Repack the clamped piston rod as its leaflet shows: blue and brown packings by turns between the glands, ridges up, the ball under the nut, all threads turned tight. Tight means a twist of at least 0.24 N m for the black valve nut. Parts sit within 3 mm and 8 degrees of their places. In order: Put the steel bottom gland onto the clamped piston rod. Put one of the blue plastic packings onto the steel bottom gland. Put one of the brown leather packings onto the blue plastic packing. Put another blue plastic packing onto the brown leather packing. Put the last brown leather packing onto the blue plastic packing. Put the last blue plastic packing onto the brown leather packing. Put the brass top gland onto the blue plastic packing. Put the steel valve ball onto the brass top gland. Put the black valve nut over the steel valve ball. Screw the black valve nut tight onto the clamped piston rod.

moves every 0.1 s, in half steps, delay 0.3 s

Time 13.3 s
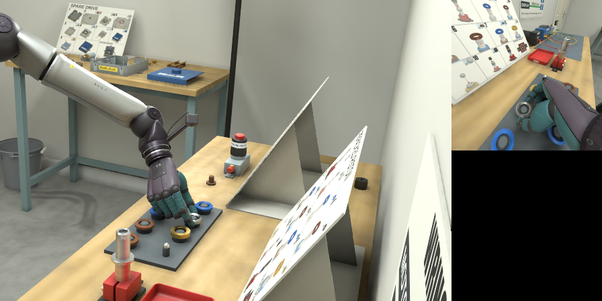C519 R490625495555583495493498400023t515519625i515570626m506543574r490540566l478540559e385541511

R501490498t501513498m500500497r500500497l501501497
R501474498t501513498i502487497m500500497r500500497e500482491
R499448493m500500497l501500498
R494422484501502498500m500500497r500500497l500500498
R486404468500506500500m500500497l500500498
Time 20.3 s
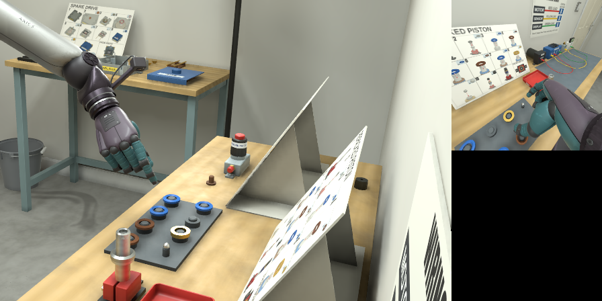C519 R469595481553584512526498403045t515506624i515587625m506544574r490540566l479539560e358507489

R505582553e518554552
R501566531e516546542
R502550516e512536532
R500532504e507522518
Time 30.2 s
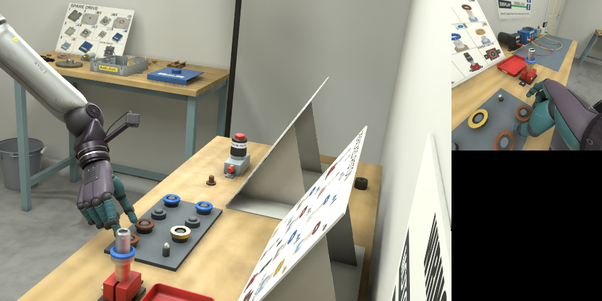C519 R460621470551586495493499400042t515507625i515585626m507543574r490540566l479539560e366521503

R499514497t500503500
Rt500503500i500495500
Rt500503500i500495500
Rt500504500i500495500
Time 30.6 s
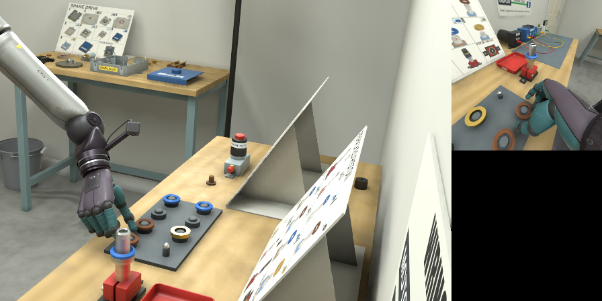C519 R460625469551586495493499400035t515511625i515580626m507543574r490540566l479539560e368524505

Rt500504500i500494500
Rt500504500i500494500
Rt500504500i500494500
Rt500505500i500494500
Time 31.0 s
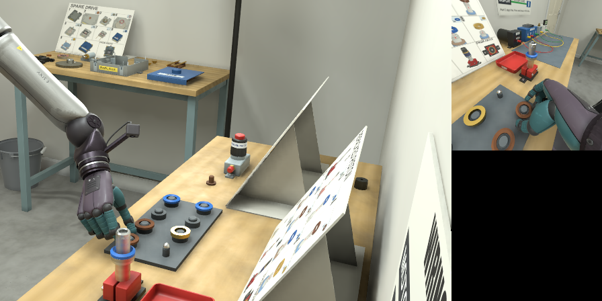C519 R460626469551586495493499400029t515515625i515574626m507543574r490540566l479539560e368525505

Rt500505500i500496500
Rt500504499i500495499
Rt500508498i501491497m500500498r500501498l500500498
Rt500510498i501489497m500500497r500500497l501500497
Rm500500497
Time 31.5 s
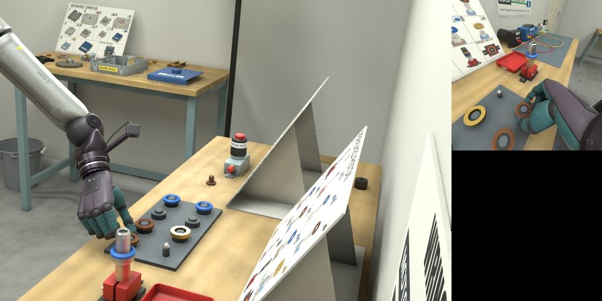C519 R460626469551586495493499400023t515518625i515569626m507543574r490540566l479539560e368525505

R501490498t500512498i501490498m500500497r500500497l501501497
R501476498t501512498m500500497r500500497
R500452496m500500497l500500498
R500426491500504500500m500500497r500500497l500500498e482454461
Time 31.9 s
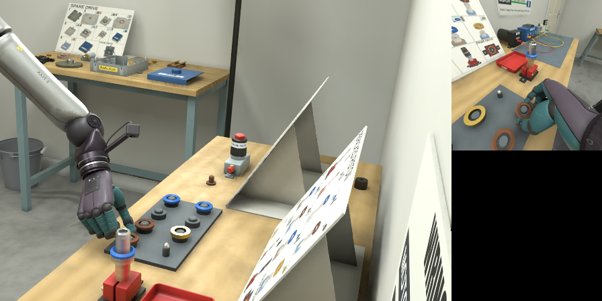C519 R460626469551586495493499400022t515518624i515567625m507543571r490540563l479539557e368525505

R501404478500508500500e482442448
R504388462500512500500i502489497m500500497r500501497l500501498
R505384443500514500500
R507390424500516500500m500500497l500501498
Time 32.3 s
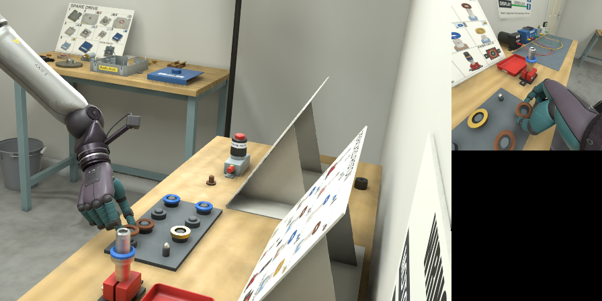C519 R460619469551586495492499400021t515519624i515568626m507543568r490540560l479540555e366521502

R510402408500518500500m500501498r499501498
R513418392500518500500
R513438383500518500500
R512460379500516500500m500501499r500502499l500501499
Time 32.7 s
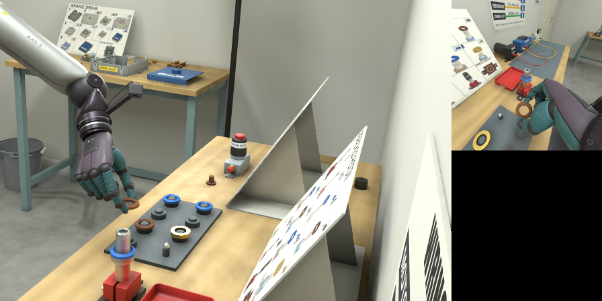C519 R461602462551586491485499401021t515519624i515568625m507543565r491541558l479541553e363511492

R510486389498512499500e531488474
R507510405498508499500e536500488
R505526430
R502532455500504500500
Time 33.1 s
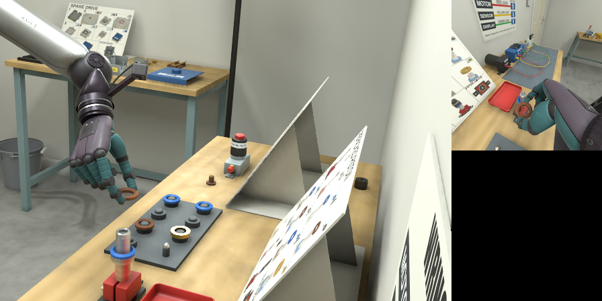C519 R463591445550586487476499403022t515519624i515568625m507544563r490542556l478542551e365505485

R502528477500502500500
R499520488
hold
R499504497
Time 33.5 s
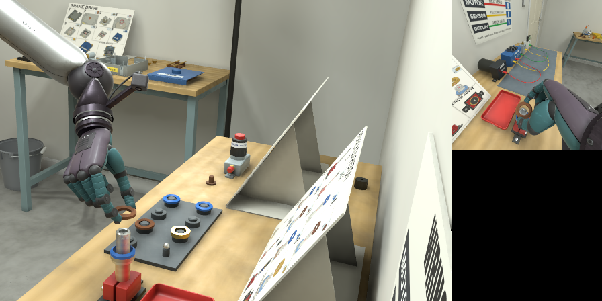C519 R465593432549586485473498404022t515519624i515568625m507545563r490543556l478542551e371506483

hold
hold
hold
hold
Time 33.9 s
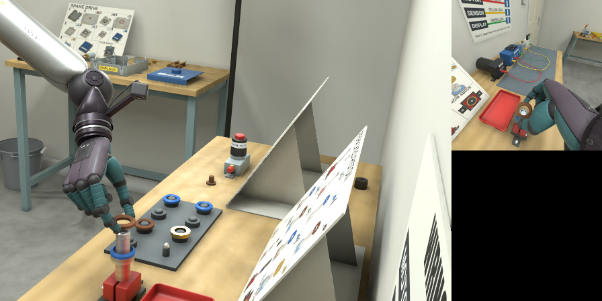C519 R465596431549586484472498404022t515519624i515568625m507545563r490543555l478542551e372507484

R499504497
R500510496
R500516496
R499518497
R499518497
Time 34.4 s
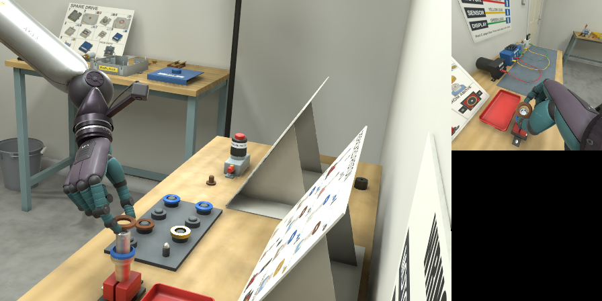C519 R465596431549586484472498404022t515519624i515568625m507545563r490543555l478542551e372507485

R498520499
R499524497
R499530497
R499534497
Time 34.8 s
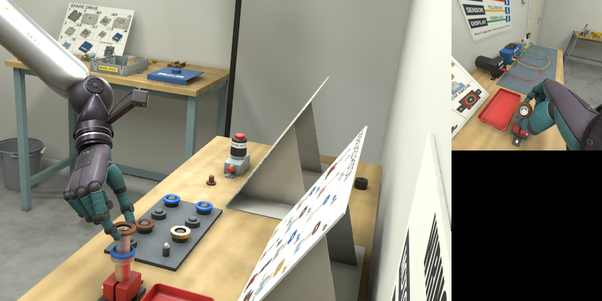C519 R465599431549586484472498404022t515519624i515568625m507545563r490543555l478542551e374508486

R499536497
R499534497
R499528497
R499518497
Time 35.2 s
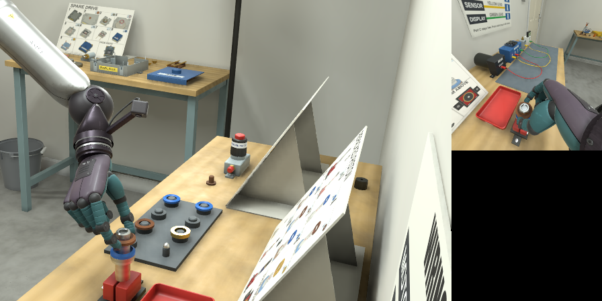C519 R465604431549586484472498404022t515519624i515568625m507545563r490543555l478542551e376510488

hold
Rt502511499
hold
hold
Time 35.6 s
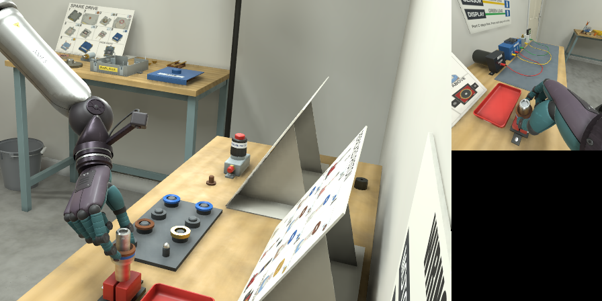C519 R465608431549586484472498404022t515519624i515568625m507545563r490543555l478542551e378513491

R499500497t500506499i500495499
R499496497t499500500i500501500
R500482500t499498500i500502500
R501462503t499496500i500504500
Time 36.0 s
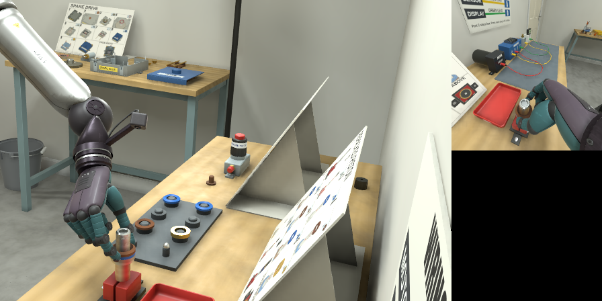C519 R465608431549586484472498404023t516519625i515568625m507545563r490543555l478542551e379513491

R501436512500498500500t500490500i500513500m500499503r500499502l500499501
R504416526500494500500t500486500i500518500m500499507r500496504l501498505e450456460
R505408553501488498500t500492500m500498507r500499505l500498503
R511410579501480498500i500507500m499499507r500499503l501498505
R513430604499476497500m499500505r500501505l500500503
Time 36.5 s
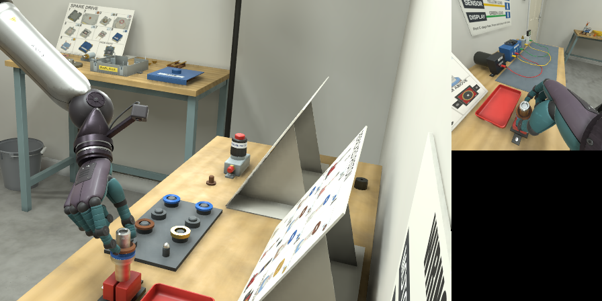C519 R465603431549586484472498404030t515514625i515573625m507545563r490543556l478542551e376511489

R517452619499472497500
R517476630499468497500l500500502
R519494635501464498500m500500501r500500502
R517508634501464498500
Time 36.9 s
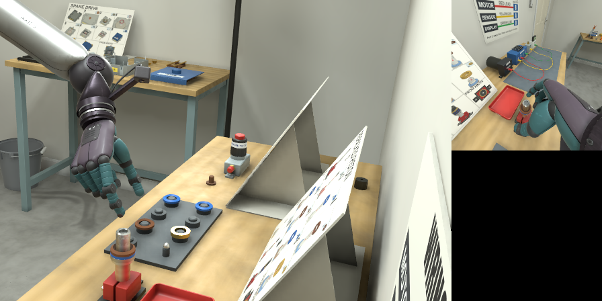C519 R466589442551585489481499402044t515506625i515587625m506543572r490541561l478540556e366504483

R517522634501462498500l501500501
R518532633501462498500r500499501e497520531
R517540630502462496500e502524536
R518548626502464496500l500499501e506530540
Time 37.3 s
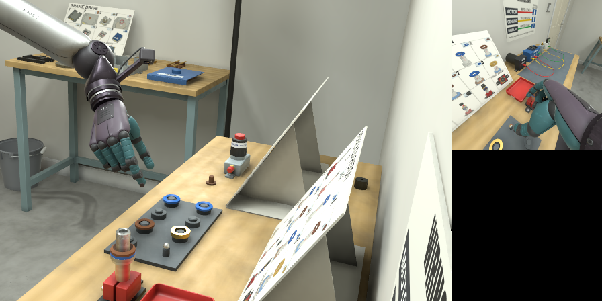C519 R469587464553585498499498400044t515506625i515587625m506543574r490541565l478540558e362505485

R517556624502464496500
R516564621501466498500
R516570617501468498500
R514578607503472499500
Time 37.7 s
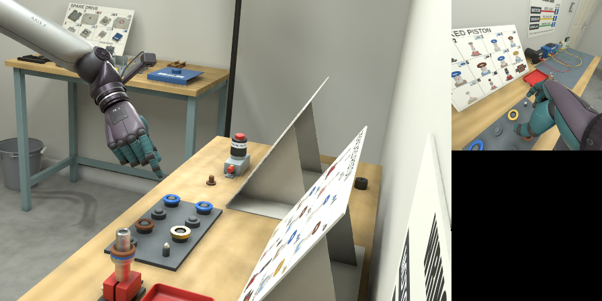C519 R472593486553584509519498402044t515506625i515587625m506543574r490540566l479539559e361509491

R514582596503476499500
R511580575503482499500
R508576556
R504562535
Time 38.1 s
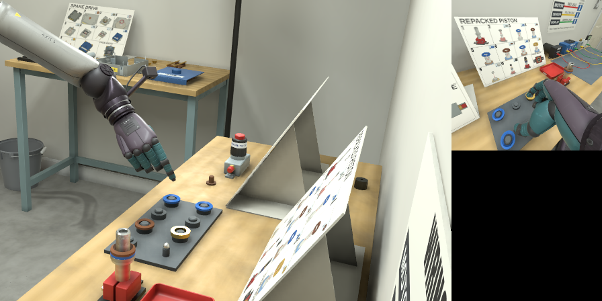C519 R475604505552583518536498407044t515506625i515587625m506543574r490540566l479539560e364517499

R503548519
R501528507
R500516500
hold
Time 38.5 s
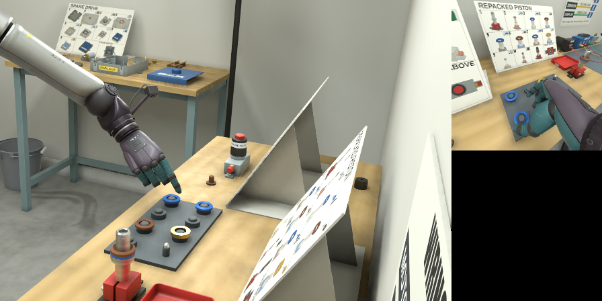C519 R476616516551583523543498410044t515506625i515587625m506543574r490540566l479539560e366526507

hold
hold
hold
R499510497t500504500i500495500
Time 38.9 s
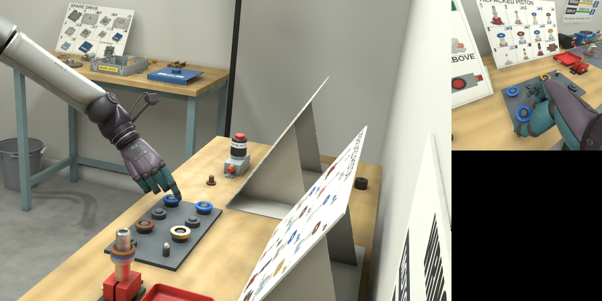C519 R477620518551583523544499410044t515506625i515587625m506543574r490540566l479539560e367529509

R499520497
R499528497i500495500
R501526498t500503500i500495500
R501520498t500503500i500495500
R499512497t500503500i500495500
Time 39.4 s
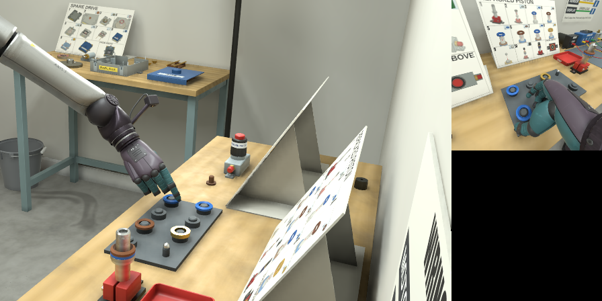C519 R476622518551583523544499410040t515509625i515584625m506543574r490540566l479539560e367530509

R499506497t500503500i500495500
Rt500504500i500495500
Rt500504500i500495500
Rt500504500i500495500
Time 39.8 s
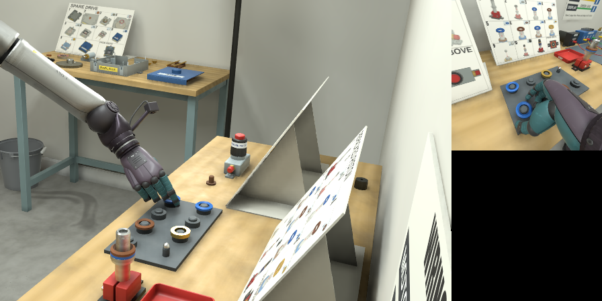C519 R476625518551583523544499410034t515512625i515578625m506543574r490540566l479539560e367532511

Rt500504500i500495500
Rt500505500i500495500
Rt500505500i500495500
Rt500501500i500498500
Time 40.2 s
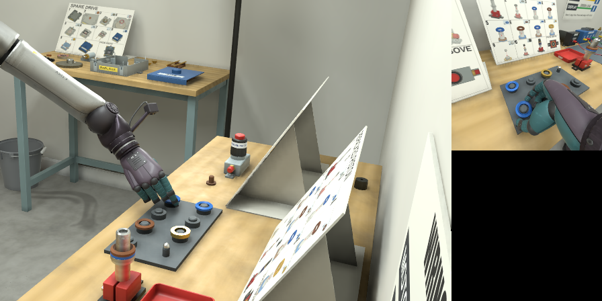C519 R476626518551583523544499410027t515516625i515572626m506543574r490540566l479539560e367532511

Rt500505499i500494499m500500499l500500499
Rt501509498i501490497m500500497r500500497l501500497
Rt501511498i501489497
Rt500512498i501488497m500500497r500500497l501501497
R499490497i501489498m500500497r500500497l501501497
R500472496m500500497r500500497
